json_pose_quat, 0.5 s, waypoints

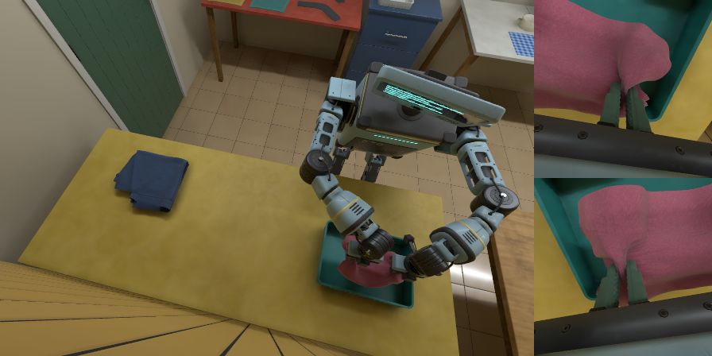R 609 -69 155, 1 1 -100, 2 100 1, 12. L 620 80 155, 0 -1 -100, 2 100 -1, 10. Base. Camera 869 -375 1126, -46 -8 -88, -23 97 3
{"right": {"position": [0.609, -0.069, 0.155], "rotation": [0.005, 0.008, 1.000, 0.005], "gripper": 0.012}, "left": {"position": [0.620, 0.080, 0.155], "rotation": [0.002, -0.010, -1.000, 0.005], "gripper": 0.010}, "base": [0.000, 0.000, 0.000]}

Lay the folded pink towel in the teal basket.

{"right": {"position": [0.603, -0.070, 0.083], "rotation": [0.005, 0.023, 1.000, 0.005], "gripper": 0.006}, "left": {"position": [0.615, 0.081, 0.082], "rotation": [0.000, -0.021, -1.000, 0.006], "gripper": 0.006}}
